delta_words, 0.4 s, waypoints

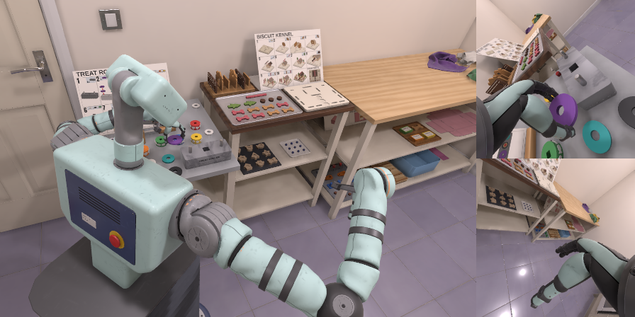R 396 675 600, 0 100 0, 53 0 85, 81, tips 13 -10 103, 18 89 104, 3 90 105. L -212 842 1077, 0 100 0, -80 0 -60, 62, tips 13 -3 104, 20 -78 105, 6 -78 105. Base. Camera 942, 5 65 75, 100 -8 0

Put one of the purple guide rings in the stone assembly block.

R right 0 tipaway 0t500500500i500500500 L right 49 up 8 away 8 cw 8 close 4t500498500i500501500m500501500 B500500500
